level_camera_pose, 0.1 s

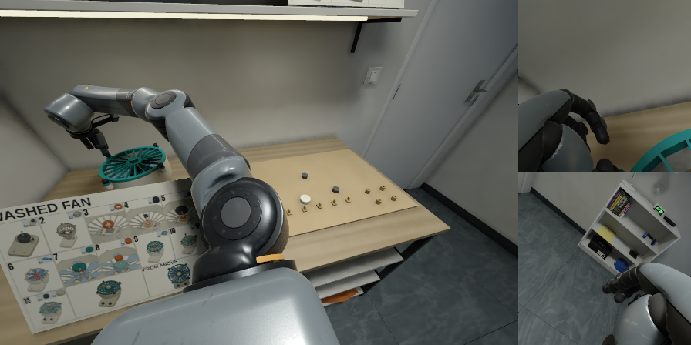R 439 280 -252, 0 100 0, 97 0 25, 96, tips 17 -13 122, 29 106 123, 6 107 125, -18 107 121. L -582 357 556, -5 100 7, 72 8 -68, 7, tips 17 -30 107, 25 -63 109, 6 -43 71, -13 -40 63. Base. Head 76 40. Camera 547, 0 64 77, 100 0 0
R610570187500600500597500525096t500500500i500500500m500500500r500500500 L355589389495600507572508432007t500500500i500500500m500500500r500500500 B500500500 E500500

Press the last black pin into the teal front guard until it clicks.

L355593389495600507572508432007t500501501i501500500m500500503r500500503
